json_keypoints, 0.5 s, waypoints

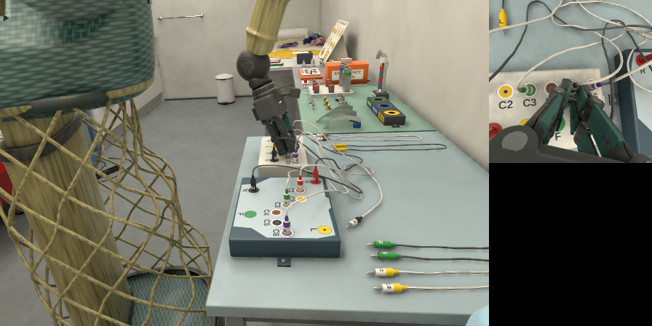R 504 -96 71, 31 -24 -92, -56 -83 3, 11. Base. Camera 290 -896 424, 10 90 -43, 99 -15 -7
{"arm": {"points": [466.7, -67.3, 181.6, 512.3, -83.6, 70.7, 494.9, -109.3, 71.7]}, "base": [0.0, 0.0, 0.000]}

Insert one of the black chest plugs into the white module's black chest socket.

{"arm": {"points": [466.2, -66.8, 178.2, 508.6, -87.9, 67.5, 497.6, -104.5, 68.3]}}
